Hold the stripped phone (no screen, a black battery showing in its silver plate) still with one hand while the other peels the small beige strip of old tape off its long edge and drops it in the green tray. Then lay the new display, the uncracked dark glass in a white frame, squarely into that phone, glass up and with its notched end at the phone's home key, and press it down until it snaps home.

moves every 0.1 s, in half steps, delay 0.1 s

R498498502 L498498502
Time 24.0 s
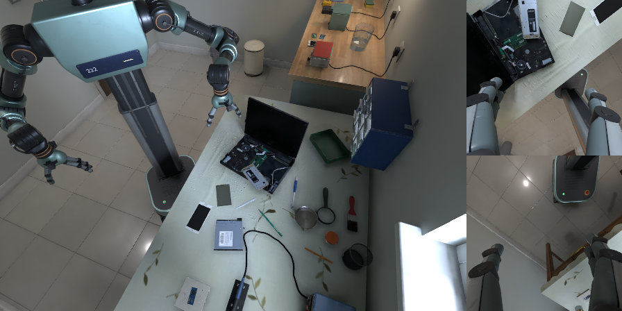C553 R324694378500600500591500541126t500425646i512574647m488574647e264650428 L482686442500600500409500459126t500575645i512426647m488426647e486637521

hold
hold
L494500500498500502500
L490502497496500504500
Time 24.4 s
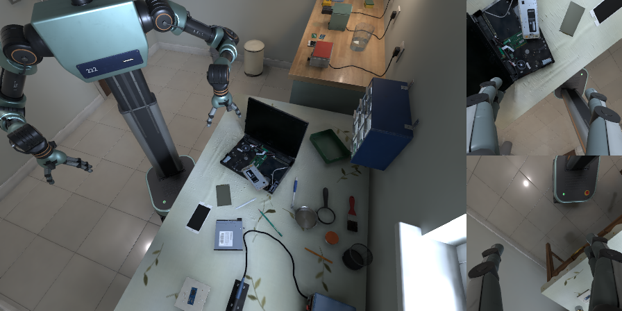C553 R323694377500600500591500541126t500425646i512574647m488574647e264650428 L481686442500600500409500459126t500575645i512426647m488426647e486637521

L486502497496500506500
L484502495495502508500
L483502493493502510500
L479504492491500511500
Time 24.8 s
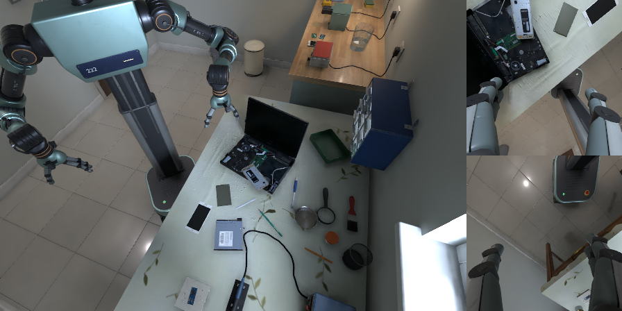C553 R323694377500600500591500541126t500425646i512574647m488574647e264650428 L478687440495600497409494460126t500575645i512426647m488426647e486637521

L475504492491500511500
L471502490489500513500
L467502487489498517500
L465500485489498517500
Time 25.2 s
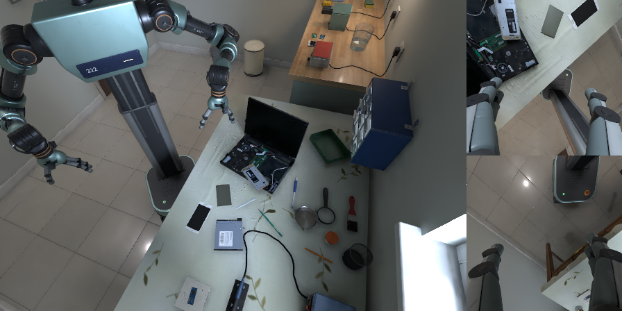C553 R323694377500600500591500541126t500425646i512574647m488574647e264650428 L473688438485598489410482460126t500575645i512426647m488426647e487635523

L463500485487496519500
L463498485484496521500
L461494483484494523500
L459490481486492523500
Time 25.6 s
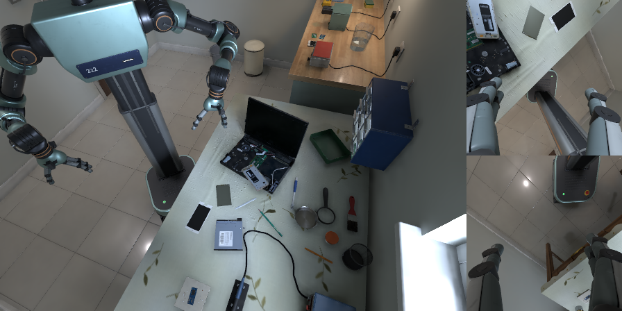C553 R323694377500600500591500541126t500425646i512574647m488574647e264650428 L464688434471593479415465460126t500575645i512426647m488426647e488632525

L459488481486490525500
L458486479484488527500
L461484479484486527500
L464478477484484529500
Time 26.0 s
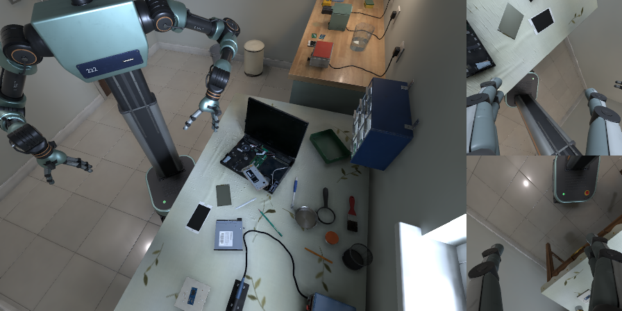C553 R323694377500600500591500541126t500425646i512574647m488574647e264650428 L455685429457583466427445459126t500575645i512426647m488426647e488630527

L470476476484480529500
L474474474484478531500
L480472474486476529500
L488472473488472529500
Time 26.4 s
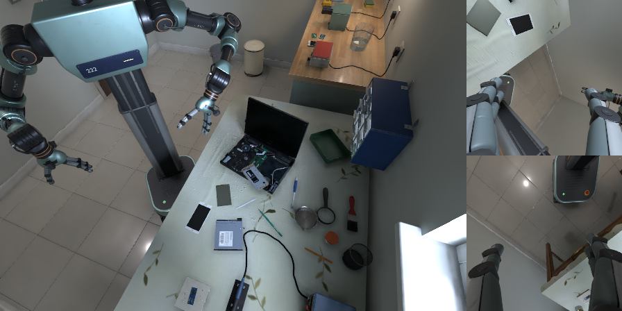C553 R323694378500600500591500541126t500425646i512574647m488574647e264650428 L449679422446567449448426457126t500575645i512426647m488426647e489626529

L496472474488468529500
L506474472488464529500
L516476473490462529500
L526480474492458527500
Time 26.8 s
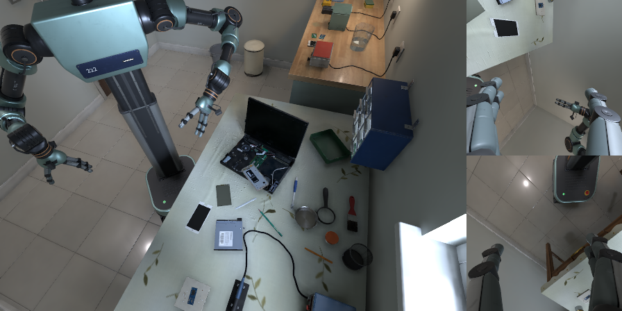C553 R323694377500600500591500541126t500425646i512574647m488574647e264650428 L449673416448550431478414454126t500575645i512426647m488426647e491620531

L536486479494456524500
L545492483496454524500
L557502488498452522500
L566510497503448518500
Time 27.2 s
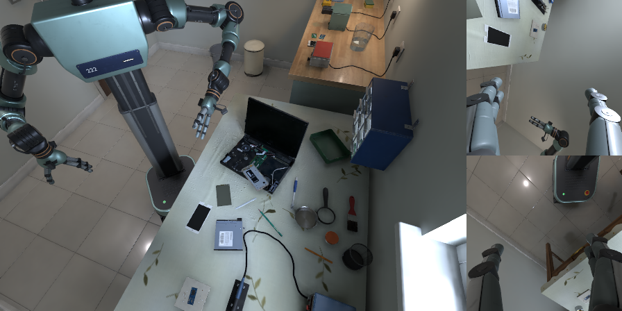C553 R323694378500600500591500541126t500425646i512574647m488574647e264650428 L459671411466540415510411455126t500575645i512426647m488426647e492615531

L574514504505444518500
L586514507504436526500
L600502504497428540500
L600486500488426553500
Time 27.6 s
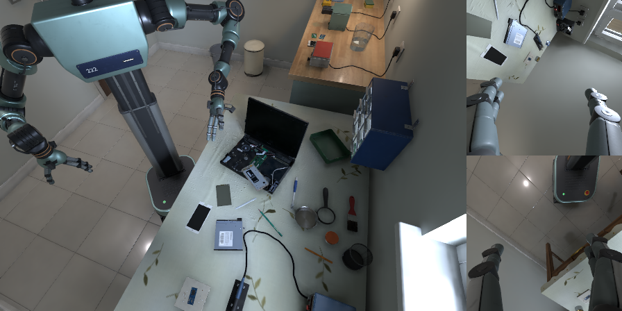C553 R323694377500600500591500541126t500425646i512574647m488574647e264650428 L478674410500539408545418465126t500575645i512426647m488426647e493612532

L592476497477430558500
L586474501471434560500
L580476506467438560500
L577480512463438559500
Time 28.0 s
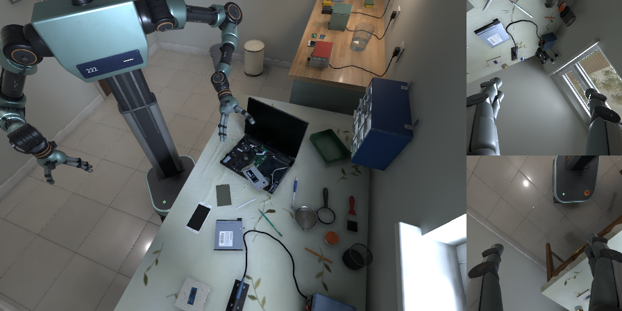C553 R323694378500600500591500541126t500425646i512574647m488574647e264650428 L499670410532530410583446511126t500575645i512426647m488426647e491617533

L575484518461440559500
L570488523458442557500
L566492529456444555500
L558496532454444553500
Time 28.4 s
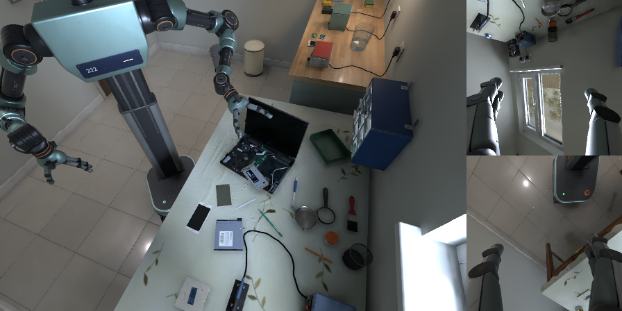C553 R323694378500600500591500541126t500425646i512574647m488574647e264650428 L516667414558525422581495559126t500575645i512426647m488426647e486625534

L554498534450444552500
L547504536448448548500
L541508537448448546500
L535510537448448544500
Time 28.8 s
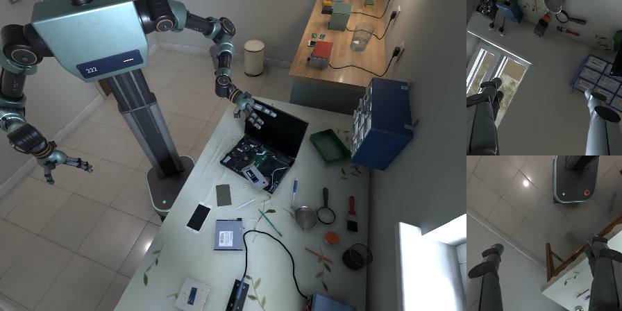C553 R323694378500600500591500541126t500425646i512574647m488574647e264650428 L528668422577525441544547577126t500575645i512426647m488426647e482632534

L531514538449448542500
L525518538449450538500
L517520535449452534500
L511522535449450534500
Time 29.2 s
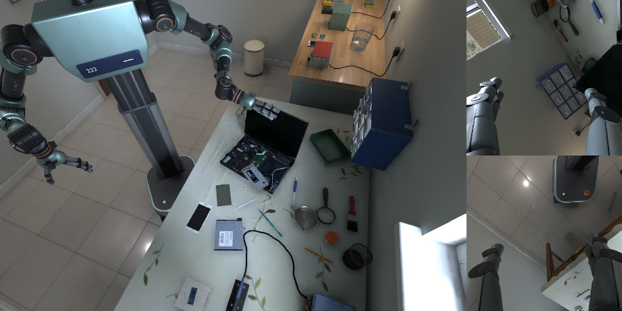C553 R323694378500600500591500541126t500425646i512574647m488574647e264650428 L535672430587532462496581558126t500575645i512426647m488426647e478639531

L509526535451450532500
L510536531451446534500
L512548523459444541500
L509554509471450544500
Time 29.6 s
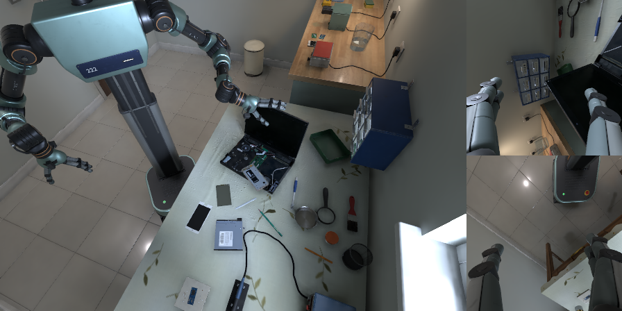C553 R323694378500600500591500541126t500425646i512574647m488574647e264650428 L537680438588545483457589516126t500575645i512426647m488426647e474647527

L502552494479460542500
L493546485483468541500
L485540481483470541500
L478534474483472539500
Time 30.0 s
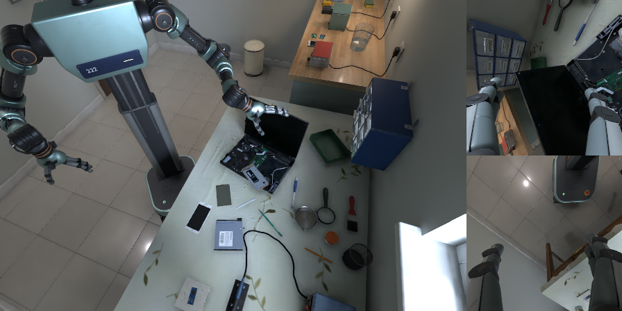C553 R323694377500600500591500541126t500425646i512574647m488574647e264650428 L537692436572570498431571486126t500575645i512426647m488426647e473653516

L472528470485476537500
L468522467487478537500
L469516465489482535500
L467510463489484533500
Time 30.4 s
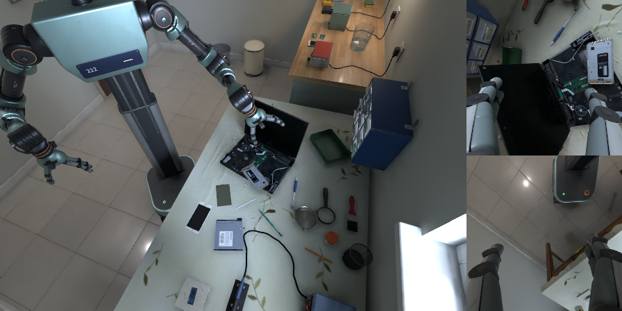C553 R323694378500600500591500541126t500425646i512574647m488574647e264650428 L530698429549587501418546465126t500575645i512426647m488426647e474656504

L465506463490486529500
L465502463490490527500
L468498467492492525500
L470494470494492526500
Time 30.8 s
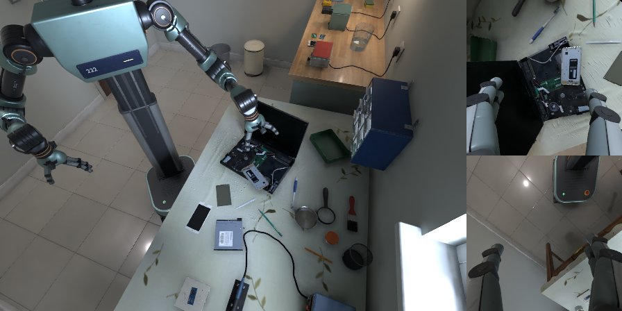C553 R323694377500600500591500541126t500425646i512574647m488574647e264650428 L523700420529596498414525455126t500575645i512426647m488426647e474657495

L470492470494492524500
L474492474494494520500
L476490478495496516500
L479492482495498514500
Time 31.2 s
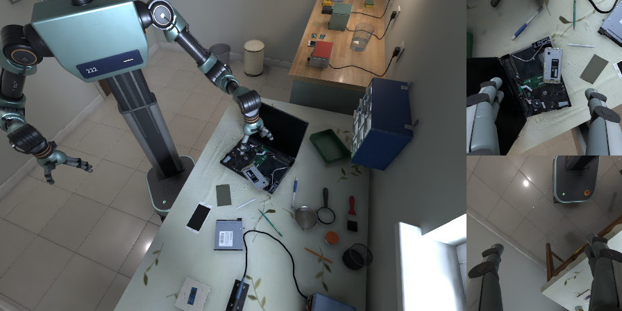C553 R323694377500600500591500541126t500425646i512574647m488574647e264650428 L516699414513599495414508450126t500575645i512426647m488426647e475657488

L485492485497498510500
L489494491497498508500
L490494493498500506500
hold
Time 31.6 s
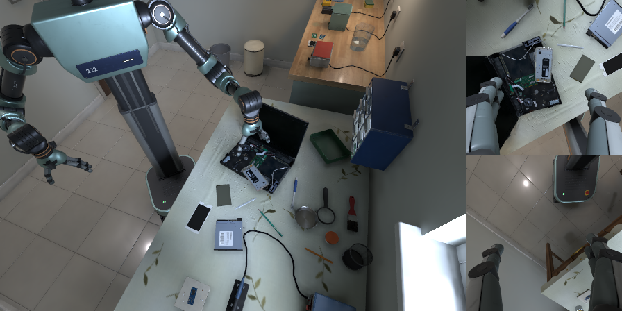C553 R323694377500600500591500541126t500425646i512574647m488574647e264650428 L513698411505600493414501448126t500575645i512426647m488426647e475656485

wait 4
L498496504
hold
hold
hold
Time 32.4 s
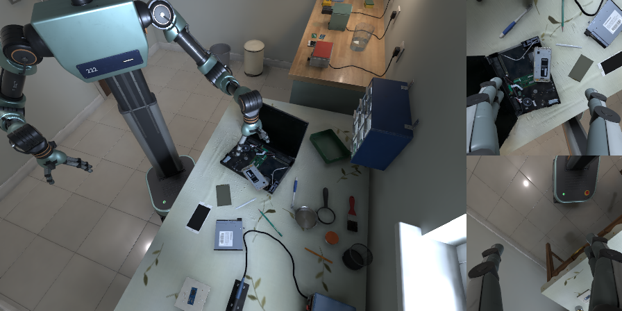C553 R323694377500600500591500541126t500425646i512574647m488574647e264650428 L512697410505600492414500449126t500575645i512426647m488426647e475656485

R500504502 L500502502
R500514502e502518500 L500512502e500514498
R500526502e498528498 L500526502e500528498
R500536502e500538498 L498536502e500538498
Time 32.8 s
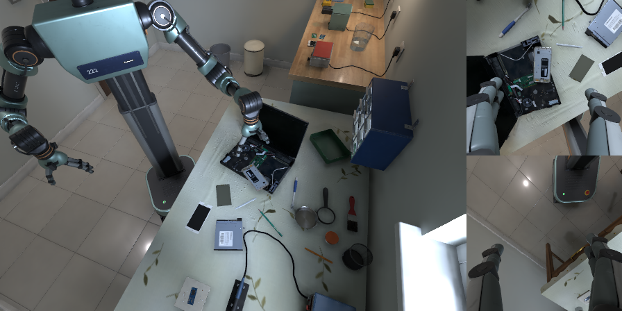C553 R323697378500600500591500541126t500425646i512574647m488574647e264652429 L513700411505600492414500449126t500575645i512426647m488426647e475657485

R498546502e506548504 L498546502e498542498
R498550502e508550507 L498550502e496544498
R500544502e504546504 L500544502e498542498
R500538502e502542500 L500538502e500540498
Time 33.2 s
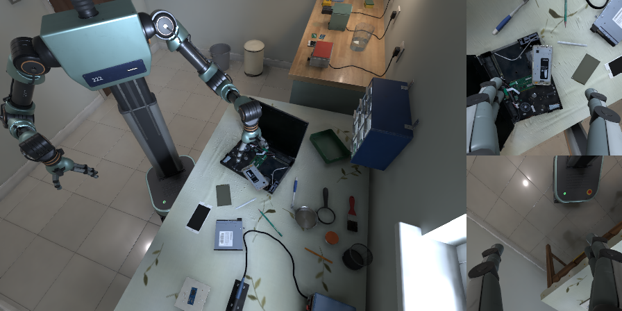C553 R323707377500600500591500541126t500425646i512574647m488574647e265661430 L512710411505600493414500449126t500575645i512426647m488426647e475666485

R500538502e502540500 L500538502e500540498
R498538502e502542500 L500538502e500540498
R498538502e502540500 L498538502e500540498
R500536502e500540498 L498534502e500538498
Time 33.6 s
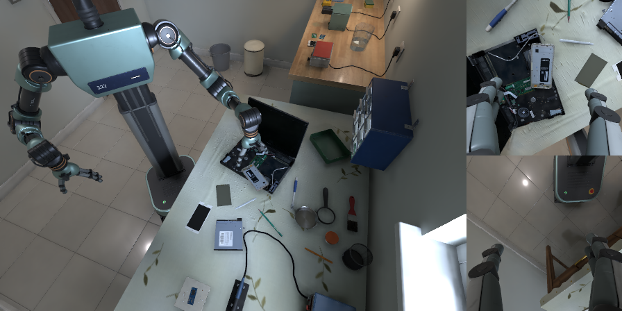C553 R323716378500600500591500541126t500425646i512574647m488574647e265670430 L513719411505600493414500449126t500575645i512426647m488426647e475675485

R500536502e500540498 L500536502e502540498
R498538502e500540498 L500538502e500540496
R498540502e502542500 L500540502e500540496
R500536502e500540498 L498536502e500540498
